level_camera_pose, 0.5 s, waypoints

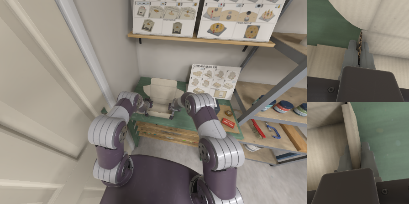R 176 705 543, 10 87 49, 98 0 -21, 14. L -36 692 629, 19 54 82, 98 0 -22, 7. Base. Camera 737, 0 75 66, 100 0 0
R544676386510587549598500479014 L491673407519554582598500478007 B500500500

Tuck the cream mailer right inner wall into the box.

R544681386510587549598501478014 L491674407519553582597500478007
